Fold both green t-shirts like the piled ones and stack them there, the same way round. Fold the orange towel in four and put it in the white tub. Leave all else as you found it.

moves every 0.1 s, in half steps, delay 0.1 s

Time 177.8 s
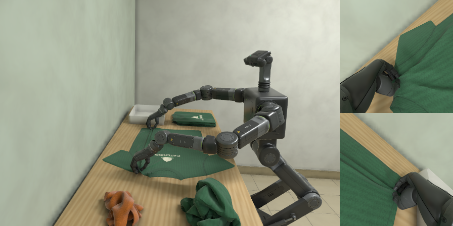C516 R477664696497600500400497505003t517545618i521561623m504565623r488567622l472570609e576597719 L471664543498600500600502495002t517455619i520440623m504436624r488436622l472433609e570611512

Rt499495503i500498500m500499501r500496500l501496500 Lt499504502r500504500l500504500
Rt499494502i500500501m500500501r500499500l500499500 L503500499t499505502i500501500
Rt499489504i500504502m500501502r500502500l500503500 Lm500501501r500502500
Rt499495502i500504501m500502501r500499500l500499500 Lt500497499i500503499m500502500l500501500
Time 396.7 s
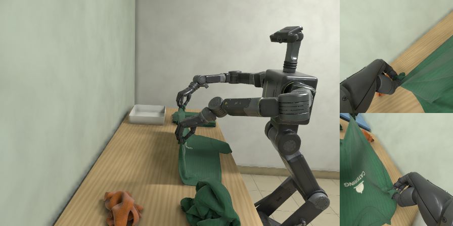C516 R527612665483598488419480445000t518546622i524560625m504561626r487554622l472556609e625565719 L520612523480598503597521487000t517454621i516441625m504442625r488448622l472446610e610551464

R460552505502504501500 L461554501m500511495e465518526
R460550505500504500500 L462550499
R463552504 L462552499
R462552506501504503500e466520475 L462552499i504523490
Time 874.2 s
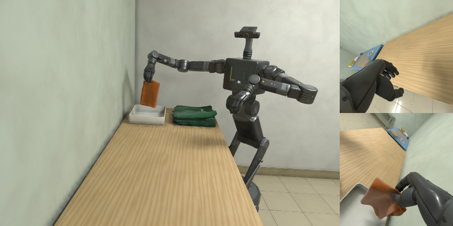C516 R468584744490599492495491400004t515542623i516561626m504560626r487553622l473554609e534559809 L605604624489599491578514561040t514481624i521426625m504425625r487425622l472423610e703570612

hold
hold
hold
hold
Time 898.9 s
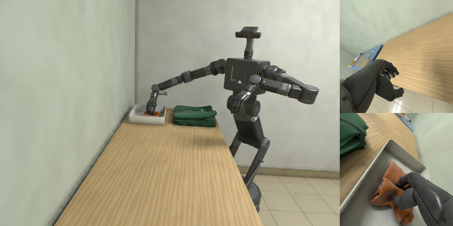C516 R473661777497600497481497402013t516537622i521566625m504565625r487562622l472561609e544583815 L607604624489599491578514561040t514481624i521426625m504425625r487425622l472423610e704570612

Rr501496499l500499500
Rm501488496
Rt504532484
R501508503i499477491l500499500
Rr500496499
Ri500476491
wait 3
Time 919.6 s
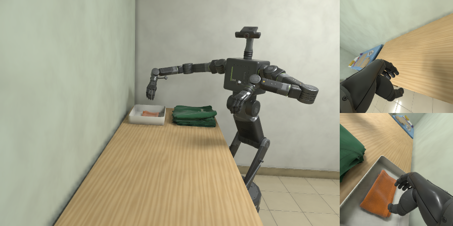C516 R471624781494600500489499401056t515511624i521583625m504582625r487583622l472586609e546565826 L606604624489599491578514561040t514481624i521426625m504425625r487425622l472423610e704570612

R502470501l500502500
hold
R501498498
hold
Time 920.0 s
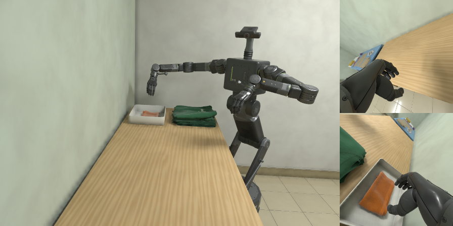C516 R471617782493600500492500400061t515509624i521585625m504585625r487586622l472588609e546563827 L606604624489599491578514561040t514481624i521426625m504425625r487425622l472423610e704570612

R503494497
R515474488498506499500
R525450477496510501500
R531438471494512500500
R534438470494512500500
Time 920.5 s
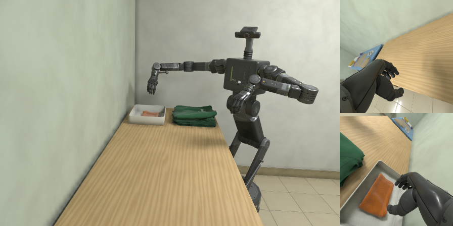C516 R473614781494600500489499401061t515509624i521585625m504585625r487586622l472588609e549561830 L606604624489599491578514561040t514481624i521426625m504425625r487425622l472423610e704570612

R533438471494514500500
R533442467494514500500
R544458454494516500500
R557474440494518500500
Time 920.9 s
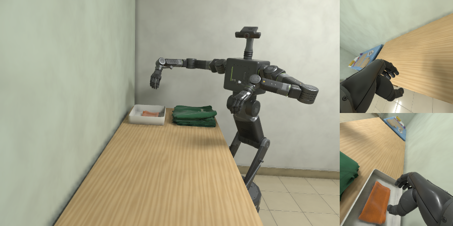C516 R480600774493600495479494402061t515509624i521585625m504585625r487586622l472588609e554555836 L606604624489599491578514561040t514481624i521426625m504425625r487425622l472423610e704570612

R566484432494520498500
R567486430496520499500
R565484430496520501500
R565484430496520501500
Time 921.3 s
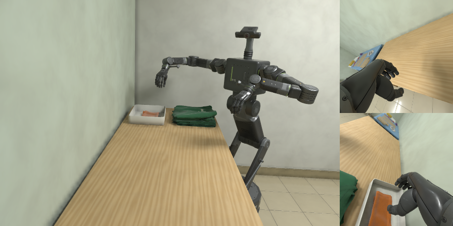C516 R493596760493599493465491407061t515509624i521585625m504585625r487586622l472588609e558550840 L606604624489599491578514561040t514481624i521426625m504425625r487425622l472423610e704570612

R565486430494520500500
R565486430494520500500
R562484431496520499500
R562484431496520499500
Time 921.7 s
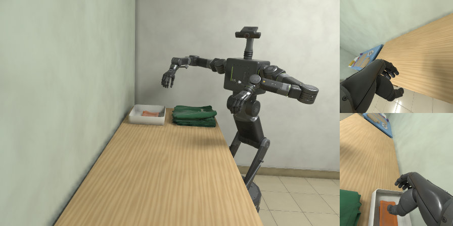C516 R506593746490599491453488413061t515509624i521585625m504585625r487586622l472588609e558550840 L606604624489599491578514561040t514481624i521426625m504425625r487425622l472423610e704570612

R562486431496520501500
R564486431494520500500e456538455
R564484431494522500500e448542437
R562486431496522499500
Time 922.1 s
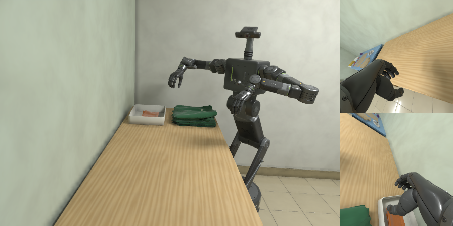C516 R518590733489599490442485420061t515509624i521585625m504585625r487586622l472588609e551557833 L606604624489599491578514561040t514481624i521426625m504425625r487425622l472423610e704570612

R562486431496520499500
R559486436496518499500
R538490458497512501500
R516496484
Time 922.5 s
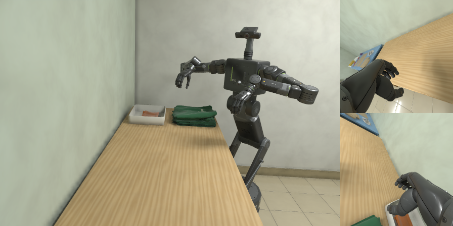C516 R532587717488599488430483431061t515509624i521585625m504585625r487586622l472588609e539567814 L606604624489599491578514561040t514481624i521426625m504425625r487425622l472423610e704570612

hold
hold
R499500504
hold
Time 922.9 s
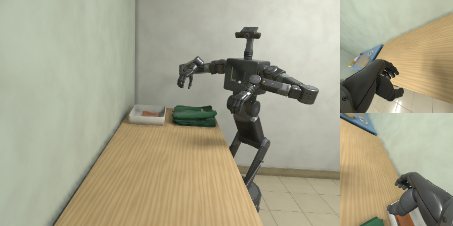C516 R535587715487598488428482433061t515509624i521585625m504585625r487586622l472588609e537568810 L606604624489599491578514561040t514481624i521426625m504425625r487425622l472423610e704570612

hold
R497502501
hold
hold
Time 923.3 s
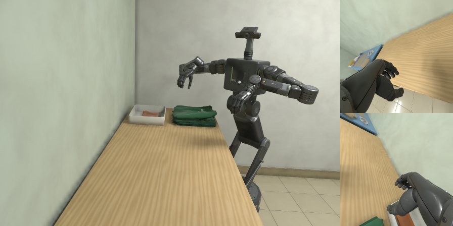C516 R534587715487598488428482433061t515509624i521585625m504585625r487586622l472588609e537568810 L606604624489599491578514561040t514481624i521426625m504425625r487425622l472423610e704570612

hold
hold
hold
hold
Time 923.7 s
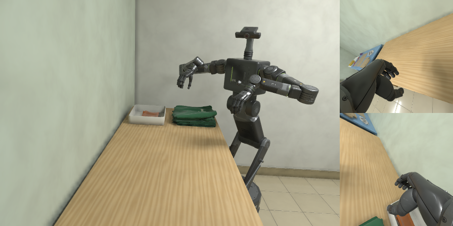C516 R534587715487598488428482433061t515509624i521585625m504585625r487586622l472588609e537568811 L606604624489599491578514561040t514481624i521426625m504425625r487425622l472423610e704570612

hold
hold
hold
hold
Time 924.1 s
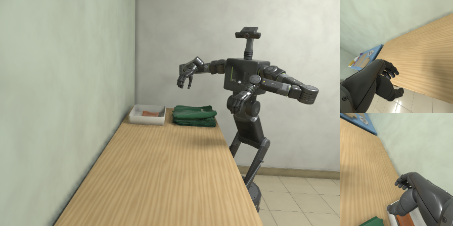C516 R534587715487598488428482433061t515509624i521585625m504585625r487586622l472588609e537568811 L606604624489599491578514561040t514481624i521426625m504425625r487425622l472423610e704570612

done
